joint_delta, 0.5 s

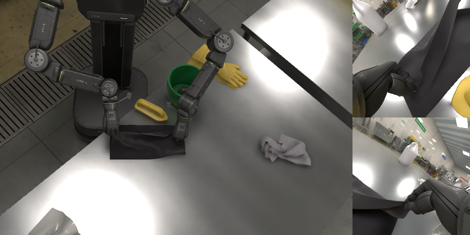R joints 63 17 -91 95 12 -72 91, 552 47 123, 24 11 -96, 97 4 25, 0, tips 13 34 105, 19 42 105, 3 38 106, -11 38 102, -24 40 92. L joints 42 60 -70 93 52 -44 34, 497 310 18, -17 -2 -98, -98 14 17, 0, tips 11 -36 104, 18 -41 105, 4 -43 106, -11 -38 103, -23 -40 92. Torso joints 792. Camera 1313 61 1811, -45 13 -89, 1 99 13

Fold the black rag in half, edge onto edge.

R500500500500500500500500t505539474i495475486m501489493r500500500l500500500 L510544540556456517540500t508462475i496523487m501513492r500500500l500500500
